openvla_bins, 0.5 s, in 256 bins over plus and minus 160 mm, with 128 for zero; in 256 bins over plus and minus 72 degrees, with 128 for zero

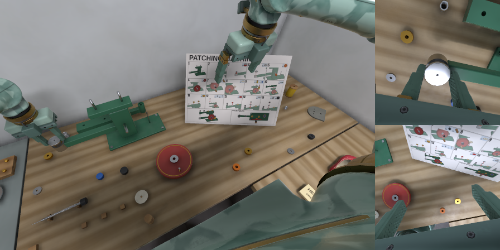R 141 -153 475, -9 46 89, 90 -34 27, 110. L -476 51 576, 0 61 79, 90 -35 27, 40. Base. Head -26 52. Camera 603, 0 -61 -79

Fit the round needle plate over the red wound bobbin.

128 128 128 128 128 128 255 128 133 134 128 128 128 71 128 128 128 128 128
